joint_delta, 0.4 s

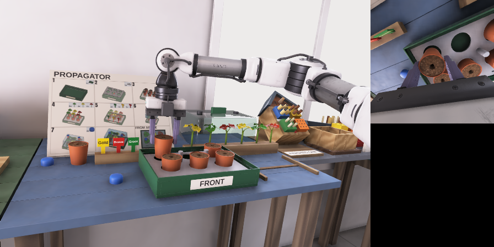R joints 12 102 -89 91 -78 91 -103, 689 310 97, -1 0 -100, 5 -100 0, 55. Torso joints 569. Base. Camera -7 375 301, 96 -17 -21, -16 -98 8

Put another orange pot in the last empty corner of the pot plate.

R503485484509484484504490 B500500500
